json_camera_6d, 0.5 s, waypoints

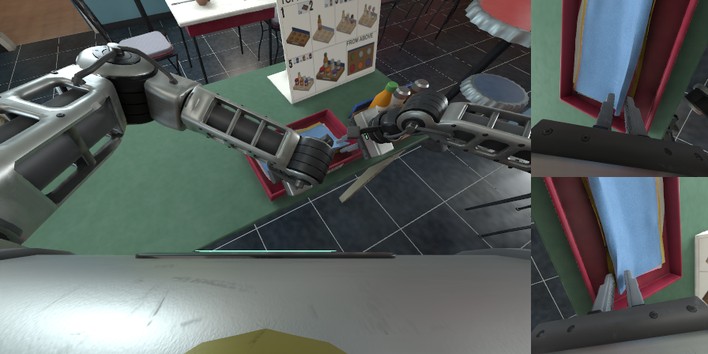R 231 -95 526, -26 10 96, -41 -91 -1, 18. L 40 -14 480, -13 5 99, 40 92 1, 18. Base. Head 0 62. Camera 461, 0 -47 -88
{"right": {"position": [0.231, -0.095, 0.526], "rotation": [-0.875, 0.395, -0.278, -0.408, -0.913, -0.012], "gripper": 0.018}, "left": {"position": [0.040, -0.014, 0.480], "rotation": [0.906, -0.400, 0.139, 0.403, 0.915, 0.008], "gripper": 0.018}, "base": [0.000, 0.000, 0.000], "head": [0.000, 1.081]}

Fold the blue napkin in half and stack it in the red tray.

{"right": {"position": [0.234, -0.099, 0.507], "rotation": [-0.876, 0.395, -0.278, -0.408, -0.913, -0.012], "gripper": 0.018}, "left": {"position": [0.043, -0.020, 0.455], "rotation": [0.905, -0.401, 0.139, 0.404, 0.915, 0.008], "gripper": 0.018}, "base": [0.000, 0.000, 0.000], "head": [0.001, 1.076]}
